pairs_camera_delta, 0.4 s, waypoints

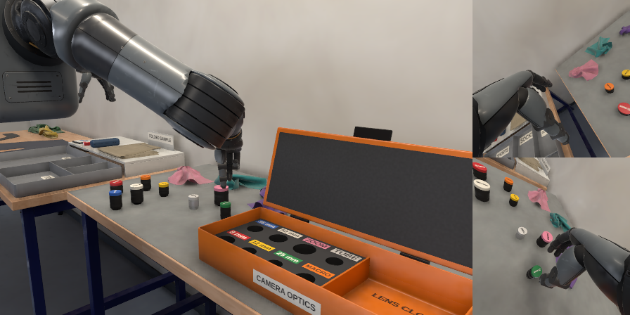R -32 59 1037, 0 98 21, 4 -21 98, 51, tips 17 13 124, 27 80 125, 6 81 124, -13 40 66. L -502 -211 1352, 0 98 22, -74 15 -66, 96, tips 17 13 122, 29 -106 123, 6 -107 125, -18 -107 121. Camera 397, 0 -98 -21

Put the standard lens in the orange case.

R: position x=+1 y=+72 z=+15 rotation rx=+0.1 ry=+0.1 rz=-0.2 grip=+5 thumb thumb_x=+0 thumb_y=-3 thumb_z=+0 index index_x=+0 index_y=+2 index_z=+0 middle middle_x=+0 middle_y=+1 middle_z=+0 ring ring_x=+0 ring_y=+0 ring_z=+1 | L: position x=+0 y=+0 z=+0
